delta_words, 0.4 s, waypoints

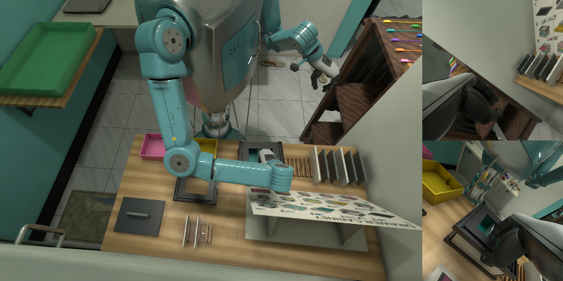R 148 794 312, 0 100 1, 5 -1 100, 32, tips 15 23 125, 21 69 126, 4 70 125. L 374 650 571, 10 99 1, -93 9 36, 16, tips 15 -31 124, 21 -62 125, 4 -62 125. Base. Camera 878, -5 88 48, 100 6 0

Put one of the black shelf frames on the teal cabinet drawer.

R down 4 open 3t500498500i500502500m500503500 L right 0 open 1t500500500i500500499m500500500 B500500500
